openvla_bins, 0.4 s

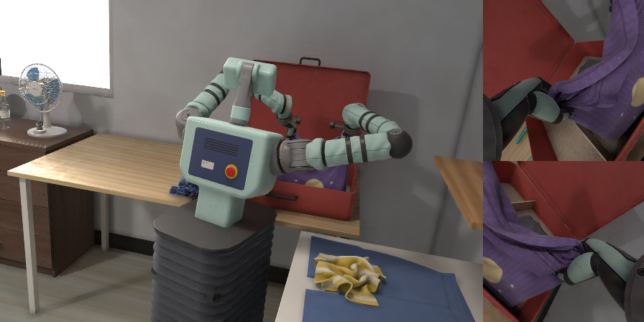R 407 -34 1779, -8 95 29, 16 -27 95, 3, tips 15 32 103, 22 48 105, 3 49 104. L 196 -68 1825, -9 95 30, -48 22 -85, 2, tips 14 -30 105, 17 -45 105, 5 -45 104. Base. Camera 748, 8 -95 -31

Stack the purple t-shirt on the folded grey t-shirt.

132 143 157 119 126 130 0 128 128 128 128 128 128 128 128 128 132 142 156 119 125 129 0 128 128 128 128 128 128 128 128 128 128 128 128
